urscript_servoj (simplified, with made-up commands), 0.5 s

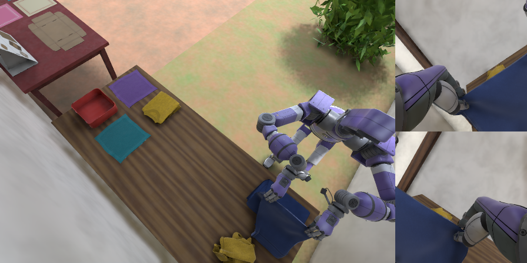R joints 125 35 -70 100 34 -77 62, 695 -98 193, 47 0 -88, 88 0 47, 4, tips 16 33 124, 22 53 126, 2 51 127, -13 48 122. L joints 132 39 -80 100 38 -71 66, 696 114 192, 47 0 -88, -88 1 -47, 4, tips 17 -33 125, 22 -52 126, 9 -51 127, -13 -48 122. Torso joints 253. Base. Camera 1075 -315 1196, -37 -26 -89, -66 75 6
right: servoj([2.1802, 0.6043, -1.2224, 1.7389, 0.5907, -1.3413, 1.0802])
right: rq_move(245)
right: set_thumb([0.016, 0.033, 0.124])
right: set_index([0.022, 0.053, 0.126])
right: set_middle([0.002, 0.051, 0.127])
right: set_ring([-0.013, 0.048, 0.122])
left: servoj([2.3068, 0.6775, -1.3962, 1.7489, 0.6701, -1.2385, 1.1505])
left: rq_move(246)
left: set_thumb([0.017, -0.033, 0.125])
left: set_index([0.022, -0.052, 0.126])
left: set_middle([0.009, -0.051, 0.127])
left: set_ring([-0.013, -0.048, 0.122])
set_torso([0.253])
set_base([0.000, 0.000, 0.0000])

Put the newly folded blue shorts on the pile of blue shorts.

right: servoj([2.1680, 0.6154, -1.2229, 1.7701, 0.5826, -1.3534, 1.0938])
right: rq_move(255)
right: set_thumb([0.020, 0.069, 0.108])
right: set_index([0.018, 0.027, 0.114])
right: set_middle([0.005, 0.038, 0.119])
right: set_ring([-0.012, 0.047, 0.122])
left: servoj([2.2966, 0.6912, -1.3962, 1.7830, 0.6602, -1.2516, 1.1667])
left: rq_move(254)
left: set_thumb([0.019, -0.071, 0.107])
left: set_index([0.018, -0.029, 0.115])
left: set_middle([0.005, -0.038, 0.120])
left: set_ring([-0.013, -0.047, 0.121])
